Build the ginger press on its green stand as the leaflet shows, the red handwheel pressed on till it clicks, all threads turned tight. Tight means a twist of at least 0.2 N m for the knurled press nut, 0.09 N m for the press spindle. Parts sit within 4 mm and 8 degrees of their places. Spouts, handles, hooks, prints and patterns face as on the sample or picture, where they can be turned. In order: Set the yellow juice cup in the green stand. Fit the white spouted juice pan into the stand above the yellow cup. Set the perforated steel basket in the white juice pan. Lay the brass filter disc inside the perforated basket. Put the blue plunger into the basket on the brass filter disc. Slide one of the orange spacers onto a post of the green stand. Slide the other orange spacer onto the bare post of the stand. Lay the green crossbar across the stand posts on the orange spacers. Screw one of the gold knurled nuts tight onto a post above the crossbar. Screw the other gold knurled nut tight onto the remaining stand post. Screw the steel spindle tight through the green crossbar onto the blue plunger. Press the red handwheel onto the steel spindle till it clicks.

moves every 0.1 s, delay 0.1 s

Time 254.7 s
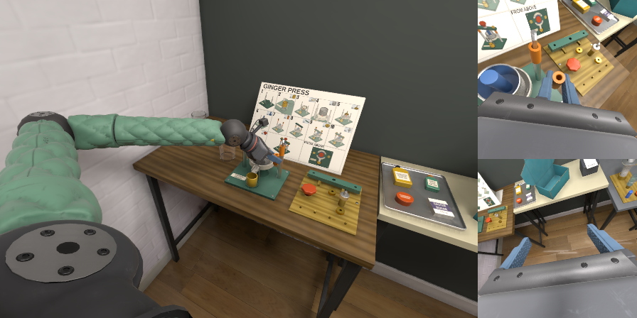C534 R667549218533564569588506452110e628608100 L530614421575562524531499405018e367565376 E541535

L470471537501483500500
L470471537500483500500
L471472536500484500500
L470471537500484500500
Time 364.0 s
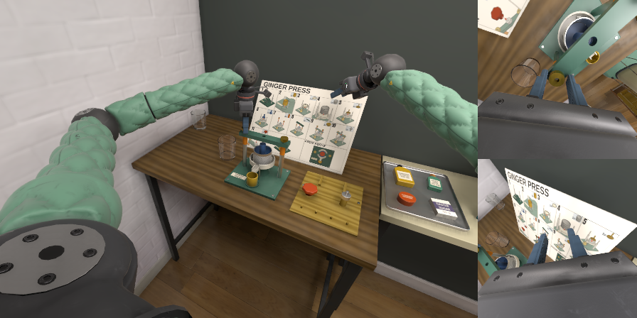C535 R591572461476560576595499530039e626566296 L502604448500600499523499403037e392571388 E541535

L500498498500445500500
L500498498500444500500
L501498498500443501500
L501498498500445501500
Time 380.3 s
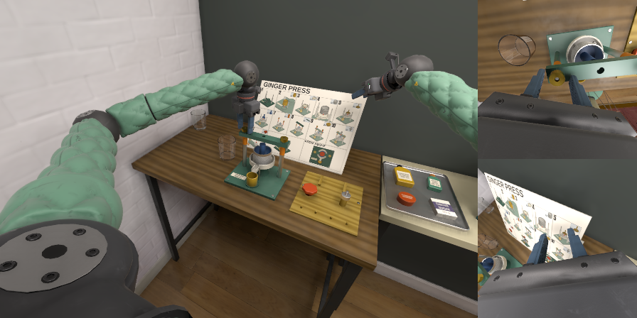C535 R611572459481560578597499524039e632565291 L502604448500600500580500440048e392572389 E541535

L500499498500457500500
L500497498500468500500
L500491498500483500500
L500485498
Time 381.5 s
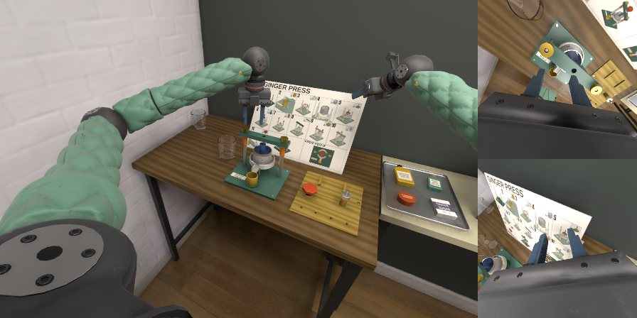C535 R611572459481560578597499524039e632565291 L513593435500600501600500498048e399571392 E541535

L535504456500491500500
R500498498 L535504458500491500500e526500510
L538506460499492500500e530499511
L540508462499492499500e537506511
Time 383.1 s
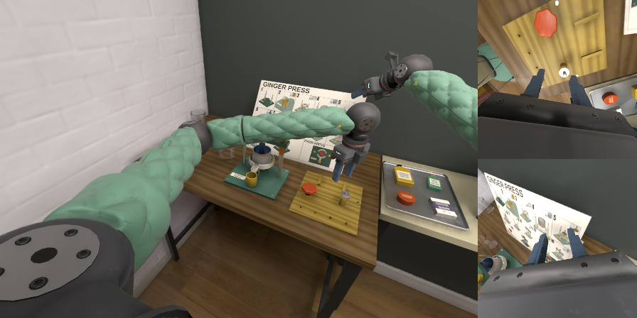C535 R610572459481560578597499524039e631565291 L586623392499600499588501548048e461586400 E541535

L514521494501495499500
L505514497
L501508498500498500500
L500504499
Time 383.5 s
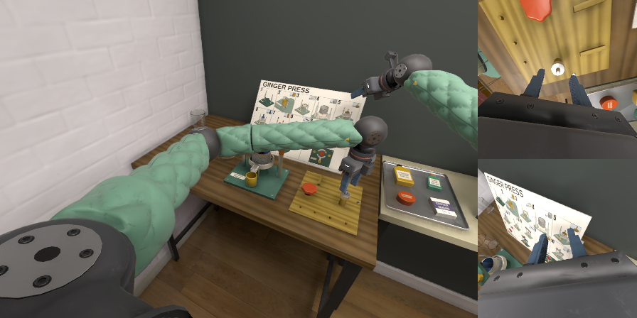C535 R610572459481560578597499524039e631565291 L590630390500600500585500553048e465590398 E541535

L501501499
hold
hold
hold
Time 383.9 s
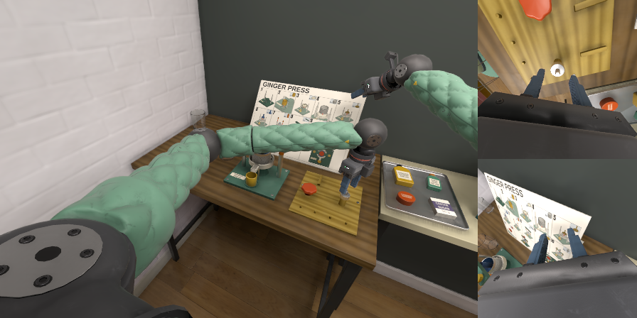C535 R610572459481560578597499524039e631565291 L590631391500600500585500553048e465590398 E541535

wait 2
L500504498
L500510498500501500500
L500514498
L500515499
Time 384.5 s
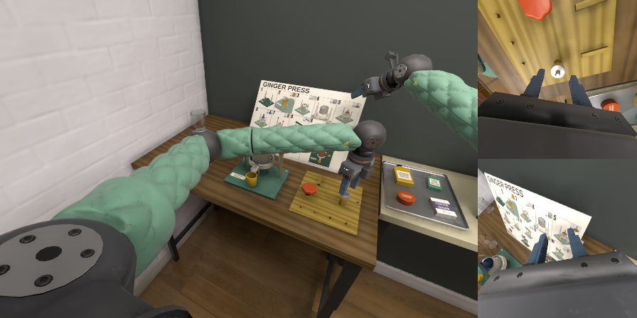C535 R610572459481560578597499524039e631565291 L590634390500600500585500553048e464592398 E541535

L500513499501501500500
L500508499
L500504498
L500502498
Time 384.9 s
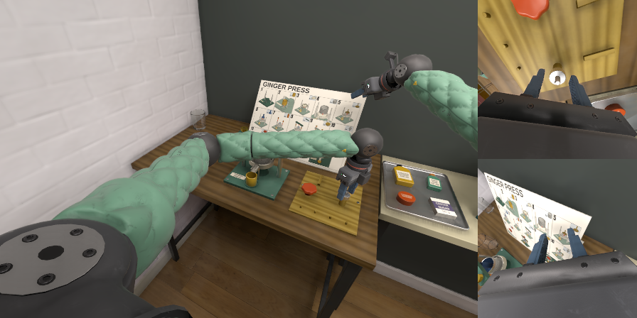C535 R610572459481560578597499524039e631565291 L590640391500600500586500552048e464594397 E541535

hold
L500499499
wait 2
L500498498500500500476
hold
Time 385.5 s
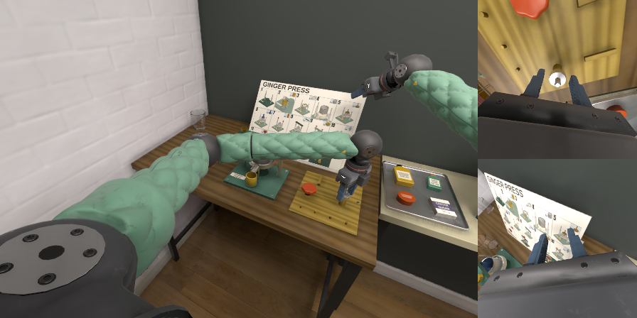C535 R610572459481560578597499524039e631565291 L590641391500600500586500552048e464594397 E541535

hold
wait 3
L500498499500500500494
hold
hold
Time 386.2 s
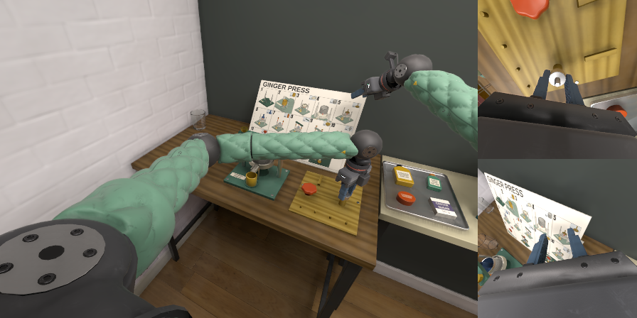C535 R610572459481560578597499524039e631565291 L590641391500600500586500552029e464594397 E541535

hold
L500491498
L500484498
L500478499
L500476499
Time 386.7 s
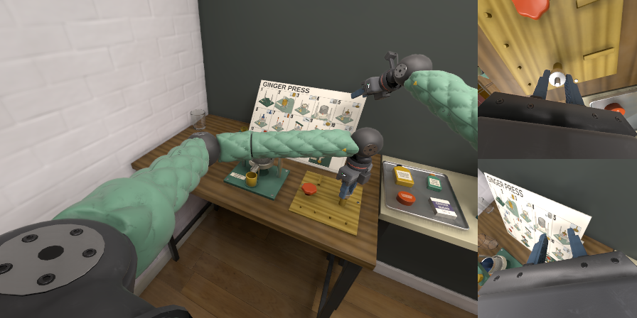C535 R610572459481560578597499524039e631565291 L590637390500600500586500552029e464592398 E541535

L500481498e505491502
L500486498500499500500e506494501
L500481499500497500500
L497474499500495500500
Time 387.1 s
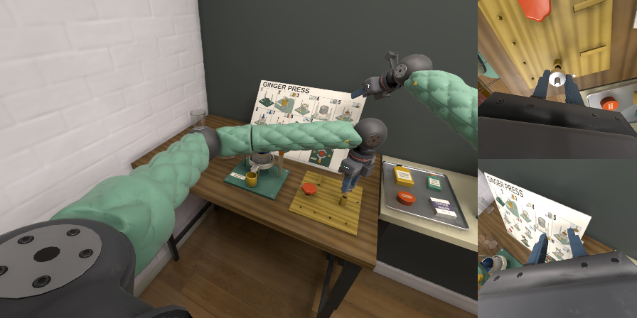C535 R610572459481560578597499524039e631565291 L590629391500600500585500553029e465588399 E541535

L484468501500492500500
L470466504500490500500
L461466507500489500500
L458469507500489500500
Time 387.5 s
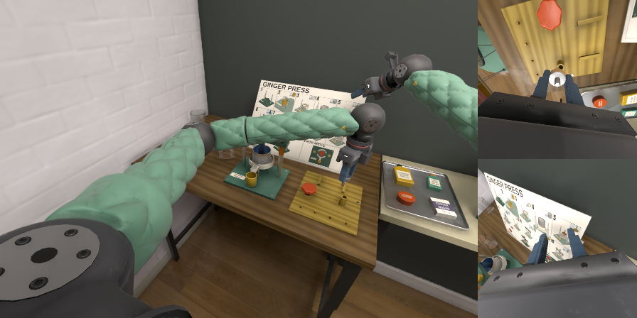C535 R610572459481560578597499524039e630565291 L581616392501600500578499563029e454583401 E541535

L457471508500489500500e466488502
L456470509500489501500e462474503
L457472511500489501500e462471502
L458472514500488500500
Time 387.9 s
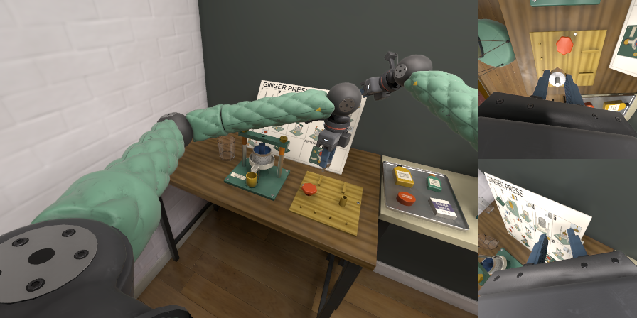C535 R611572459481560577597499524039e631565291 L562604397500600501566499575029e437573401 E541535

L457475519500488500500
L459477523500488500500
L461480529500488500500
L463483532500488501500
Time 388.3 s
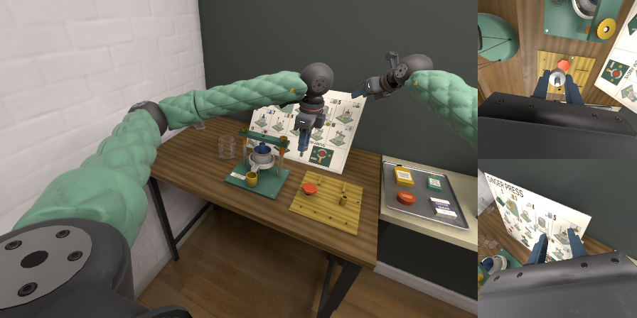C535 R611572459481560578597499524039e631565291 L544594406501600501551499586029e419568399 E541535

L466487536500488501500
L469490539500489500500
L470491542500489500500
L471492541501489500500
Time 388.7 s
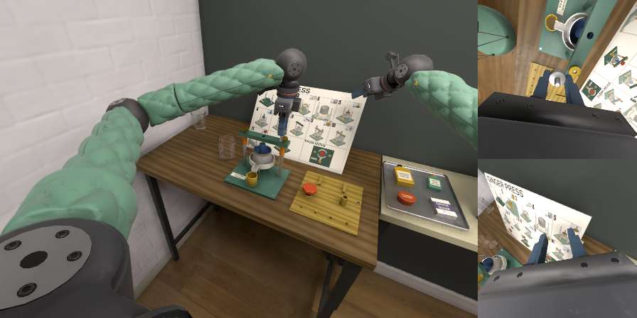C535 R611572459481560578597499524039e632565291 L530590423500600500536500593029e409565396 E541535

L475497534501490500500e491498497
L481501526501491500500e497498499
L489505516500493500500
L496508505500496500500
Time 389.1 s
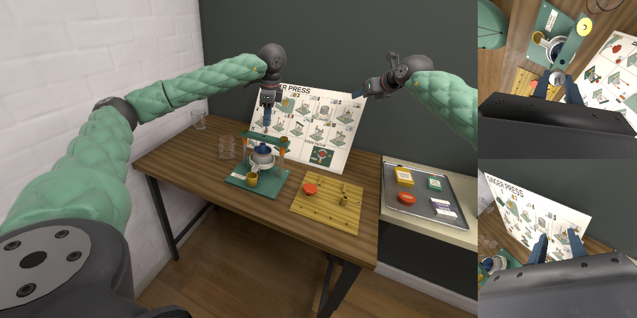C535 R611572459481560578597499524039e632565291 L520590437500600500522500598029e404564394 E541535

L499507500
L500503498501499500500
L501500498
hold
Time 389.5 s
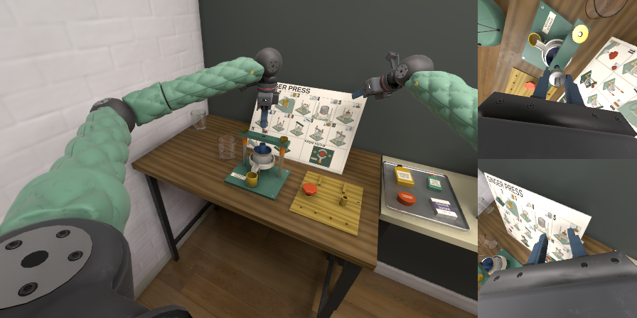C535 R611572459481560577597499524039e632565291 L519593438500600501519499598029e403565394 E541535

L500498498
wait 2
L501499498499500501500
L502500498
L502502498
